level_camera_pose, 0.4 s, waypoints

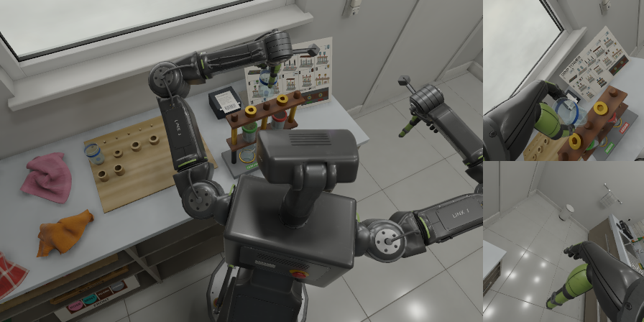R 604 807 628, -1 100 0, 93 1 37, 96, tips 15 -12 123, 21 106 124, 4 106 125, -13 107 122, -28 104 102. L 108 704 754, -2 100 1, 9 1 -100, 51, tips 14 -12 124, 24 -78 125, 6 -78 125, -10 -43 56, -22 -42 51. Base. Camera 1941, 2 85 52, 100 -3 0
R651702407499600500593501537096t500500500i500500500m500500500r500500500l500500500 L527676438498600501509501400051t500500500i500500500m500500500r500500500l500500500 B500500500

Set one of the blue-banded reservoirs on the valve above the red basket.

L543677439499600502502502400036t501477497i499511498m500512497
